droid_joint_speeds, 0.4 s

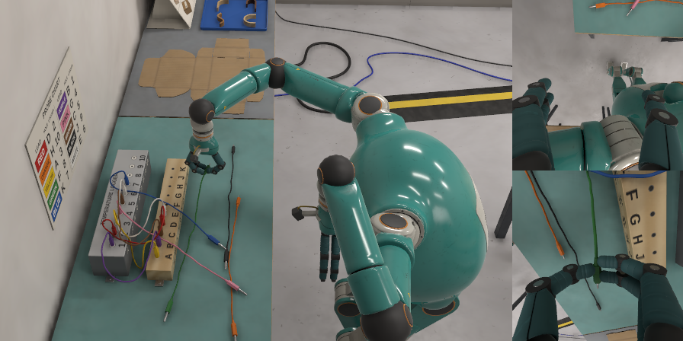R joints 103 60 -68 90 -87 93 -113, 555 -190 116, 0 0 -100, 97 -24 0, 4, tips 0 -12 129, 12 8 131, -12 10 130. L joints 117 107 -35 132 -33 115 -18, 224 291 350, 0 0 -100, 0 -100 0, 126, tips 0 75 145, 12 -74 147, -12 -74 147. Torso joints 413. Base. Camera 348 1209 1449, 3 -73 -69, -100 -4 0

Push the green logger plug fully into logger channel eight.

[0.10, 0.01, 0.05, -0.03, 0.07, 0.12, -0.01, 1.00, 0.000, 0.005, -0.005, 0.000, -0.005, -0.005, 0.000, -0.005, -0.004, 0.00, 0.00, 0.00, 0.00, 0.00, 0.00, 0.00, 0.00, 0.000, 0.000, 0.000, 0.000, 0.000, 0.000, 0.000, 0.000, 0.000, 0.000, 0.000, 0.000, 0.000]
